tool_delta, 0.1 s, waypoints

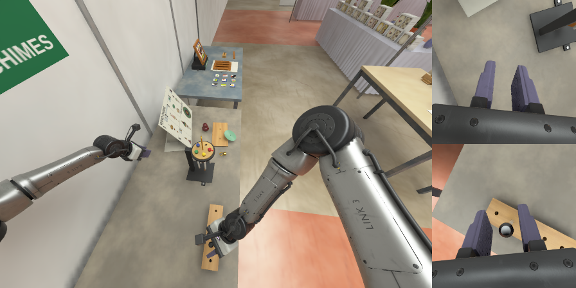R -23 622 23, -56 76 -32, -49 0 87, 36. L -342 573 391, 29 85 44, 84 0 -55, 25. Base. Camera 840, 0 79 61, 100 0 0

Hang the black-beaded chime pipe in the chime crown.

R499501500500500500473 L501500500500500501501 B501500500
